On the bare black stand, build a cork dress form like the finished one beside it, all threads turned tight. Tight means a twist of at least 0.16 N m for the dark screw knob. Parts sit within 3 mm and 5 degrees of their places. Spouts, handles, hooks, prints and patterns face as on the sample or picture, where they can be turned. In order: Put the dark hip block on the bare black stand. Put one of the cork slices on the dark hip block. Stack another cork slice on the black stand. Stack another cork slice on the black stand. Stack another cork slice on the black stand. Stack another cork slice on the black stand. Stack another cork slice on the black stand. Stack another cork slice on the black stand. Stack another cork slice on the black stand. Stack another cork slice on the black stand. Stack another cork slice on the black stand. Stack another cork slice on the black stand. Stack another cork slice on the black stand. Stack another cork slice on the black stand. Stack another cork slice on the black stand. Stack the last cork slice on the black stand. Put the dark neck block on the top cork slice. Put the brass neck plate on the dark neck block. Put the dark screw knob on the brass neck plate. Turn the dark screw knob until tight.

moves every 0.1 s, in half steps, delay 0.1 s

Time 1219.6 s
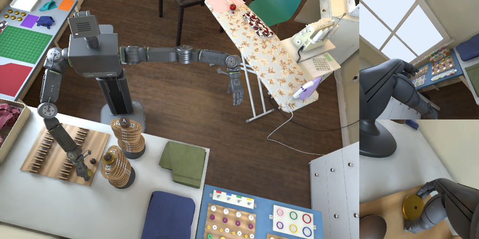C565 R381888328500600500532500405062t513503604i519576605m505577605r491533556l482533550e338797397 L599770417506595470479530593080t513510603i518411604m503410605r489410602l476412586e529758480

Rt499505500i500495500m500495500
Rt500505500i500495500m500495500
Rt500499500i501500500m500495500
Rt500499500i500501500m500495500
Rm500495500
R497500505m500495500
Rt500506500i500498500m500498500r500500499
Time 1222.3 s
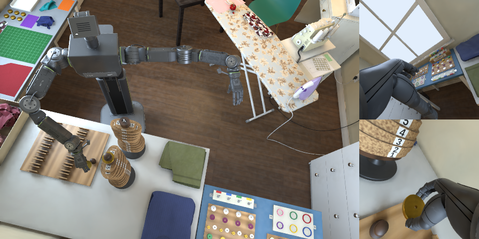C565 R386859337500600500537500407051t513507605i520571606m506571605r492535547l482535543e324779396 L598770417506595470479530593080t513510603i518411604m503410605r489410602l476412586e529758480

R529364554502492499500e477418506
R531366554502490499500e480416510
R531366554502490499500e488420509
R536370556502490499500e494426510
R541374559500492500500e503428510
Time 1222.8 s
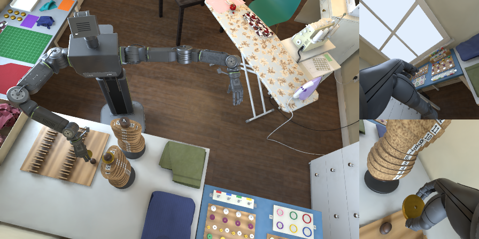C565 R393833347500600500542500409051t513507605i520571606m506571605r491536547l482535543e318762397 L598770417506595470479530593080t513510603i518411604m503410605r489410602l476412586e529758481

R549378565500492500500e511428509
R554382568500492500500
R557386572502492499500
R559386573502492499500
R559388573502490499500
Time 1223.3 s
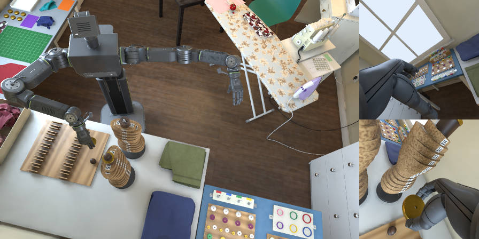C565 R403809359500600500546500411051t513507605i520571606m506571605r491536547l482535543e319749400 L599770417506595470479530593080t513510603i518411604m503410605r489410602l476412586e529758480

R561388572
R561388572502492499500
R561388572500492500500e548432516
R559388573500490500500e549432520
R559388573500490500500
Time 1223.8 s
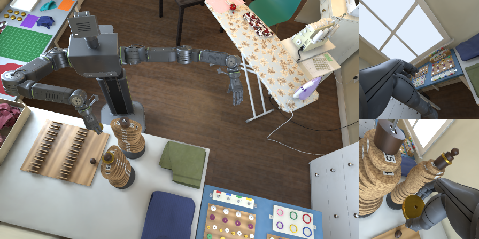C565 R417785374500600500552500414051t513507605i520571606m506571605r491536547l482535543e328733403 L599770417506595470479530593080t513510603i518411604m503410605r489410602l476412586e529758480

R563392572502490499500
R568398568502488499500
R581410567500484500500e575444525
R592422564500478500500e585444531
R607434564500474500500e595454528
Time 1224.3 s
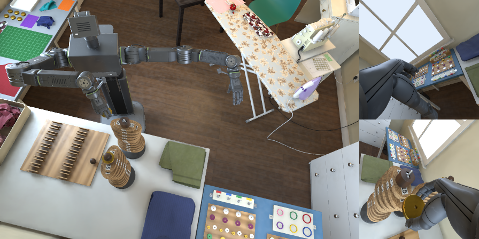C565 R430767387500600500558500419051t513507605i520571606m506571605r491536547l482535543e337724406 L598770417506595470479530593080t513510603i518411604m503410605r489410602l476412586e529758480

R612442563500472500500
R609450557499472498500
R597456550499476498500
R573468538501480498500
R549476528501486498500
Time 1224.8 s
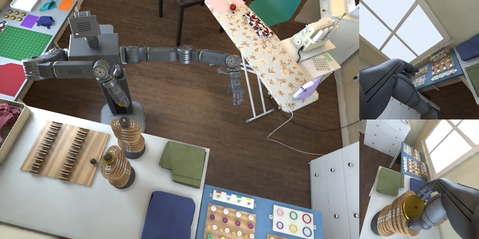C565 R452756398499600500572501431051t513507605i520571606m506571605r491536547l482535543e356718411 L599770417506595470479530593080t513510603i518411604m503410605r489410602l476412586e529758480

hold
R509492510
hold
hold
hold
R495502489
